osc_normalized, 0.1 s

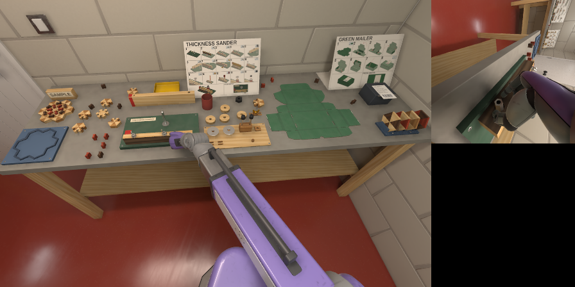R 521 536 46, 76 20 -62, -41 89 -22, 15, tips 15 23 122, 15 72 123, 7 35 80, -8 29 72, -18 30 64. Base. Camera 26 197 780, 57 20 -80, 33 -94 0

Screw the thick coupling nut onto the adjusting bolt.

[0.000, 0.000, 0.000, -0.009, -0.005, -0.002, 0.67, 0.000, 0.000, 0.000, 0.000, 0.000, 0.000, 0.000, 0.000, 0.000, 0.001, 0.001, 0.008, 0.002, 0.002, 0.006, 0.000, 0.000, 0.000]
